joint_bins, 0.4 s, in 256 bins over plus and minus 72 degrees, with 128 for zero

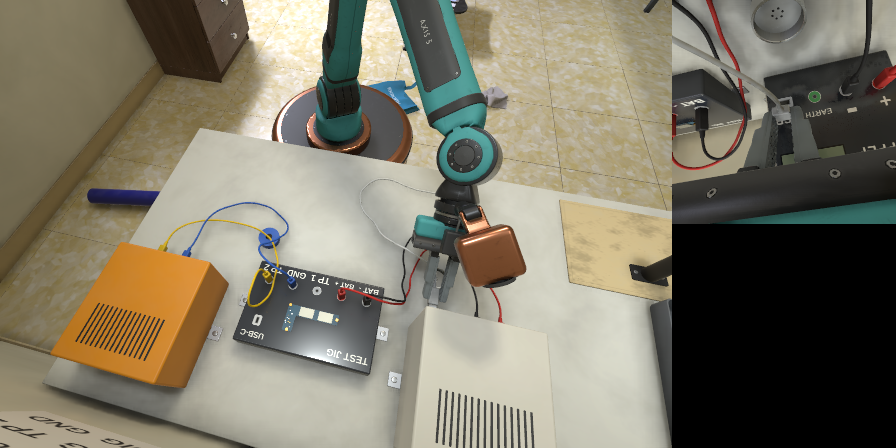R joints -32 10 105 -49 30 66, 795 352 80, 75 1 -66, -2 100 -1, 16. Camera 998 236 607, -48 -13 -87, -25 97 -1

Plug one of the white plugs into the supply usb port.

129 130 128 128 126 129 0
